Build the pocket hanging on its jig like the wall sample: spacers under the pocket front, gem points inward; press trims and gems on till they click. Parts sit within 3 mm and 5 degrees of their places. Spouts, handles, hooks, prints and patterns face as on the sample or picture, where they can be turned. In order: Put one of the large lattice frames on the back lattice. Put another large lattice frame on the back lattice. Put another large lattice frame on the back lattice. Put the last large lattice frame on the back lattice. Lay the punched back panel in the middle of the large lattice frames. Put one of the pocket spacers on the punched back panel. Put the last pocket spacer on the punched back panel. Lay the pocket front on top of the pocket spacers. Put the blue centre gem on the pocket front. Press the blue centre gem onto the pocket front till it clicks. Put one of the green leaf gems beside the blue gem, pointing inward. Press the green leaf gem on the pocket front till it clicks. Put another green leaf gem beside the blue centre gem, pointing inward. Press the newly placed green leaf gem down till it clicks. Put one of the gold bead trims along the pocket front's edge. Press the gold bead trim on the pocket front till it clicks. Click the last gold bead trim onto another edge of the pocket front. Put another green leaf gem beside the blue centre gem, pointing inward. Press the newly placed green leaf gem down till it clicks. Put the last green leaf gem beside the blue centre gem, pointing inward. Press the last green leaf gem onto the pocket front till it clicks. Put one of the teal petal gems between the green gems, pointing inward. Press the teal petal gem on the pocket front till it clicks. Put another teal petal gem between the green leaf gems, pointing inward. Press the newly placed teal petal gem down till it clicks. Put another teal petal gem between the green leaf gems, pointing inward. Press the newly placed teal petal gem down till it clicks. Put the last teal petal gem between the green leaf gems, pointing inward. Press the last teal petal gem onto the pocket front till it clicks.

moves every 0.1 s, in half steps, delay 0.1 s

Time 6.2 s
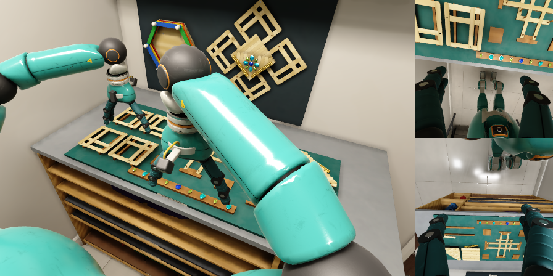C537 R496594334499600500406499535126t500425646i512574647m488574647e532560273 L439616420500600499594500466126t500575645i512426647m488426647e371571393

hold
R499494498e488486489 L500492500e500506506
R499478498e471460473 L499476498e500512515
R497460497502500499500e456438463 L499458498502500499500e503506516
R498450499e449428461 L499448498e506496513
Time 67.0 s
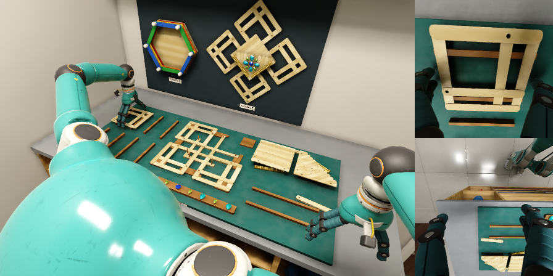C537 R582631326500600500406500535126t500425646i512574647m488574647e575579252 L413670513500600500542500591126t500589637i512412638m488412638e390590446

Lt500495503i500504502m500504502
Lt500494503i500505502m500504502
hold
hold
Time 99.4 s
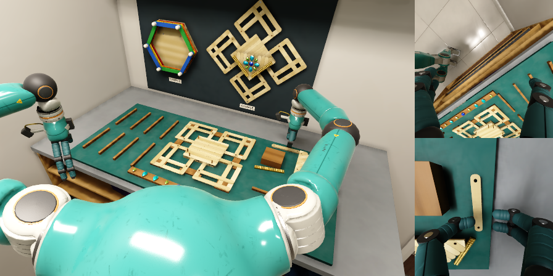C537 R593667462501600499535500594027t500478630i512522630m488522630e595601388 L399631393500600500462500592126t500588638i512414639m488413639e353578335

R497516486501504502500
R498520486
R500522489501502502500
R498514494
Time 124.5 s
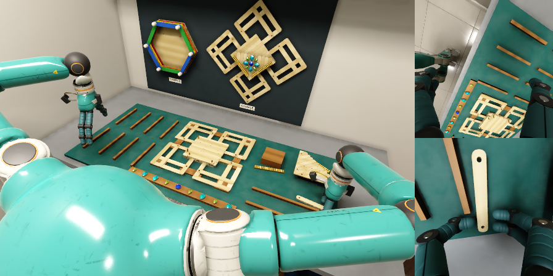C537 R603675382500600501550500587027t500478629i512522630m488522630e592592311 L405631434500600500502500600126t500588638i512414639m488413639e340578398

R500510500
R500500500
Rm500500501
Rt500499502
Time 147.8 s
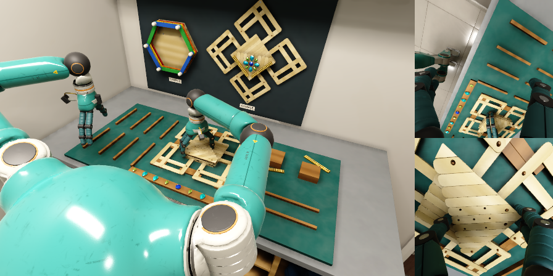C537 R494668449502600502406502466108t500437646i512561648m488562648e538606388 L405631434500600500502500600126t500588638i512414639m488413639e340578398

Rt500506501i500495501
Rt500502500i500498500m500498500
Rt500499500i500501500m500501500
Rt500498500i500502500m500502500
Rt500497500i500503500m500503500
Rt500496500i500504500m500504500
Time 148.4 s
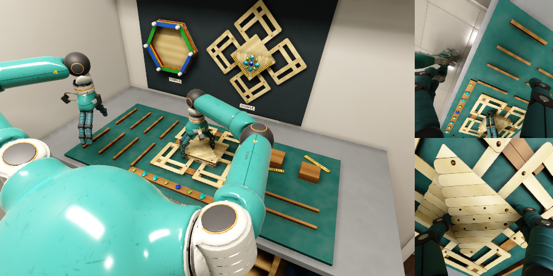C537 R494668449502600502406502466112t500434646i512563647m488564647e538606388 L405631434500600500502500600126t500588638i512414639m488413639e340578398

hold
Rm500501500
hold
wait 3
R500488500
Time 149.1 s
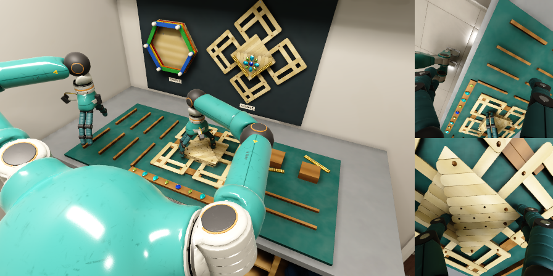C537 R494668449502600502406502466119t500431646i512567647m488566647e538606388 L405631434500600500502500600126t500588638i512414639m488413639e340578398

R500476500
R500458500t500499500i500501500m500501500
R499448499m500502500
R500454500i500502499
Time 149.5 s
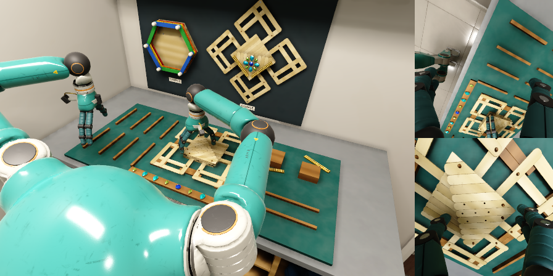C537 R494661449502600502406502466120t500430645i512567647m488567647e538603388 L405631434500600500502500600126t500588638i512414639m488413639e340578398

R500470500m500501499
R500486500m500501499
Ri500501500
Rm500501500
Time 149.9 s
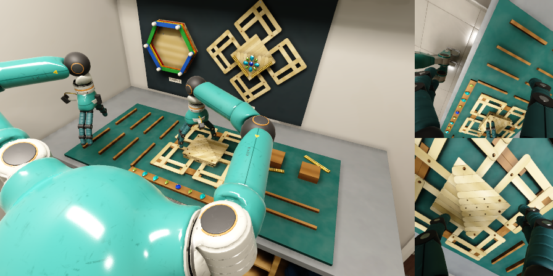C537 R494656449502600502406502466122t500429645i512568646m488568647e538600388 L405631434500600500502500600126t500588638i512414639m488413639e340578398

hold
hold
Ri500501500m500501500
Rt500498500i500502500m500502500
Rt500496500i500504500m500504500
Rt500496500i500504500m500504500
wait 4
R500490500
R500482497t500505500i500495500m500496500
R497480483500506500500t500512500i500488500m500488500
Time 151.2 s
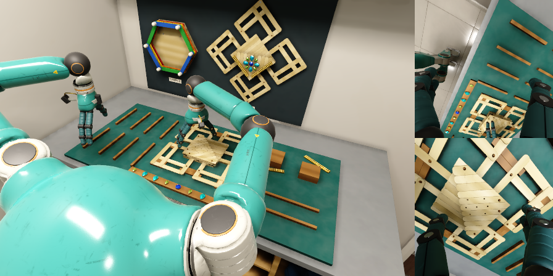C537 R494654449502600502406502466126t500425645i512574646m488574647e538600388 L405631434500600500502500600126t500588638i512414639m488413639e340578398

R491484466500514500500t500512500i500488500m500488500
R482498441499526501500t500510500i500489500m500489500
R475512417497536500500t500507500i500489500m500489500e538502484
R472518403497544500500t500506500i500488500m500489500e538504484
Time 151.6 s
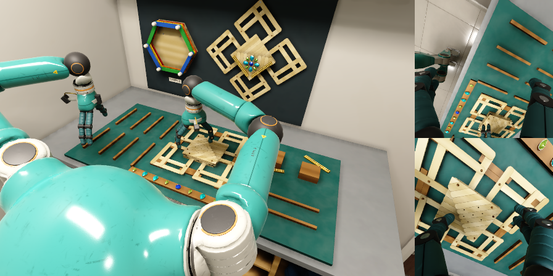C537 R491652439502600501402502480105t500439646i512560647m488560647e543599386 L405631434500600500502500600126t500588638i512414639m488413639e340578398

R472520400497550500500t500505500i500489500m500489500e531508485
R472522400496554501500t500506500i500489499m500489500e525514488
R470518401496552501500t500507500i500488494m500489495e517512491
R472520406496544501500t500508500i500488490m500489491e511514494
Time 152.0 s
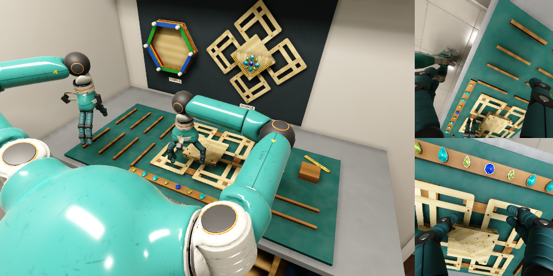C537 R485656418502600500402502517085t500445646i512547646m488547647e550600383 L405631434500600500502500600126t500588638i512414639m488413639e340578398

R475520417499536501500t500508499i500487485m500487485e507512496
R482530438497524500500t500509496i500489489m500488488
R490534462497514500500t500509493i500490493m500489492
R493532482t500509490i500490498m500490497
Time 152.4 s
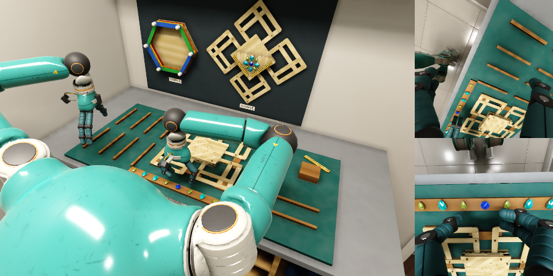C537 R481662402502600499408502539058t500456644i512531632m488531632e552603382 L405631433500600500502500600126t500588638i512414639m488413639e340578398

R497524494t500512487i500494499m500494499
R500512500t500511490i500495500m500495500
Rt500509494i500495500m500495500
R500500500t500506498m500495500
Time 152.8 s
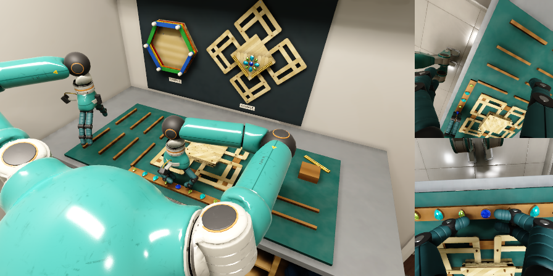C537 R480666400502600498409502541037t500469631i512523631m488523631e552606382 L405631434500600500502500600126t500588638i512414639m488413639e340578398

Rt500505500
Rt500507500
Rt500504499i500499499m500499499
Rt500504499i500498499m500498499
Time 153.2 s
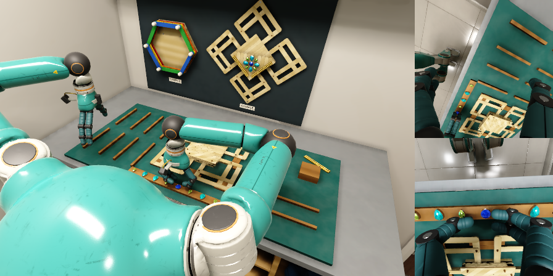C537 R480666400502600498409502540026t500476630i512519631m488519631e552606382 L405631434500600500502500600126t500588638i512414639m488413639e340578398

Rt500499500i500499500m500499500
Rt500501500i500498500m500498500
Rt500502501i500501501m500501501
Rm500501500
Rt500502500i500501500
hold
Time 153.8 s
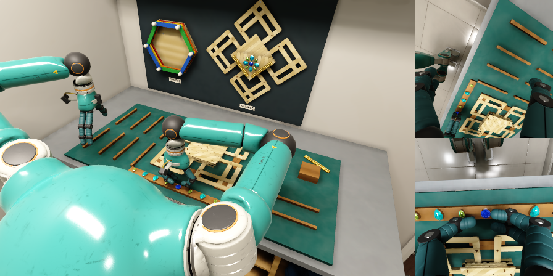C537 R480666400502600498409502540022t500480630i512519631m488519631e552606382 L405631434500600500502500600126t500588638i512414639m488413639e340578398

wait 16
R499506501
R497514503501500501500
R497520503
R499522504
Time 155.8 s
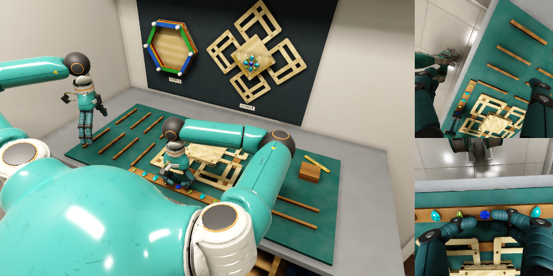C537 R480668400501600499409501540022t500480629i512519630m488519630e552607382 L405631434500600500502500600126t500588638i512414639m488413639e340578398

R497520503
R499514501
R500508500
hold
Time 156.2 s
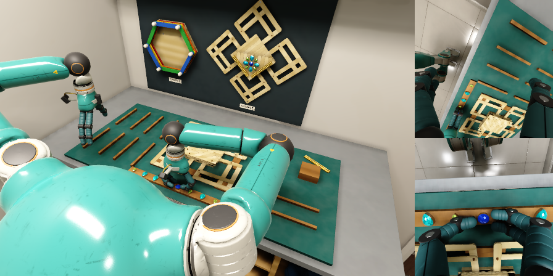C537 R479671401501600499409501541022t500480629i512519630m488519630e551610382 L405631434500600500502500600126t500588638i512414639m488413639e340578398

hold
Rt500504500i500496500m500496500
Rt500505500i500495500m500495500
hold
Rt500504500i500495500m500495500
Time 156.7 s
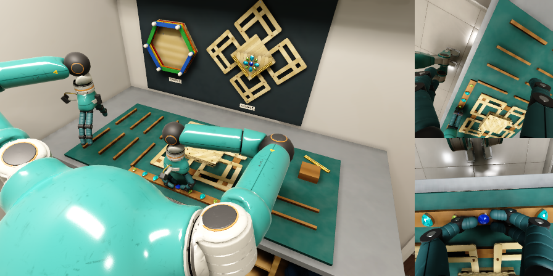C537 R479672401501600499409501540017t500483629i512516630m488517630e551610382 L405631434500600500502500600126t500588638i512414639m488413639e340578398

Rt500498500i500495500m500495500
Ri500495500m500495500
Rt500500499i500500499m500500499
Rt500503498i500501499m500501499
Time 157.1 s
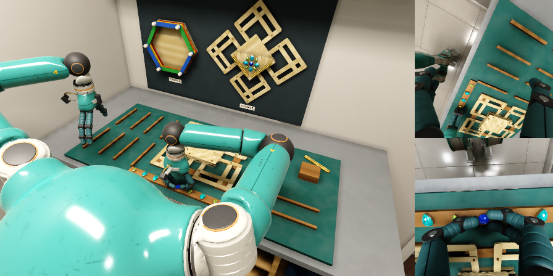C537 R479671401501600499409501540011t500483630i512511631m488512631e551610382 L405631434500600500502500600126t500588638i512414639m488413639e340578398

Rt500503499i500501499m500501499
Rt500503500i500498500m500498500
Rt500502500
hold
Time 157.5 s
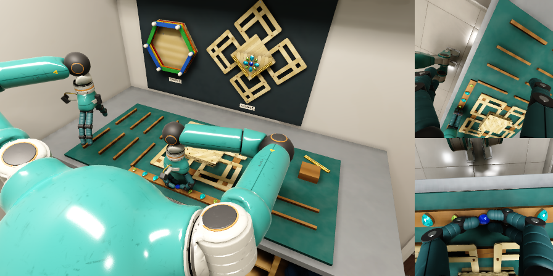C537 R479671401501600499409501540011t500484629i512513630m488513630e551610382 L405631434500600500502500600126t500588638i512414639m488413639e340578398

Ri500498499
R500500500m500498499
R500494500
R500488500
R500480500500498500500
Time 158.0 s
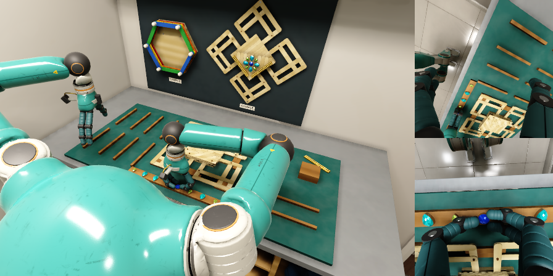C537 R479671401501600499409501540011t500484630i512512631m488512631e551610382 L405631434500600500502500600126t500588638i512414639m488413639e340578398

R501472501500492500500
R503458508501478501500
R507448521500460503500
R519462552500440500500
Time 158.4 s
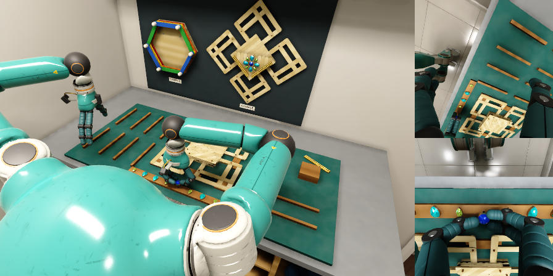C537 R479665402501600499406501533011t500484630i512512631m488512631e552606382 L405631434500600500502500600126t500588638i512414639m488413639e340578398

R531484583500424500500
R535496593500416500500e494492503
R535500593501414501500e489492506
R534500591501414501500e483494509
